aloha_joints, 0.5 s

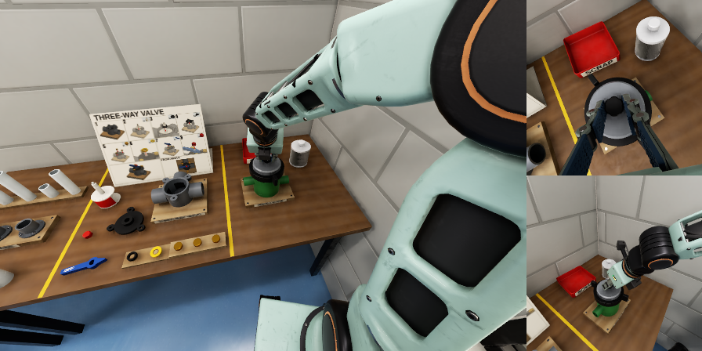R joints 0 8 33 119 -39 31 -122, 505 201 188, 53 3 -85, 6 -100 0, 30. Torso joints 255. Camera 0 146 613, 69 9 -71, 13 -99 0
[0.000, 0.140, 0.574, 2.077, -0.680, 0.544, -2.129, 0.22, 0.255]

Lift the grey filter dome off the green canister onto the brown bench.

[0.041, 0.081, 0.601, 2.016, -0.529, 0.623, -2.285, 0.00, 0.255]
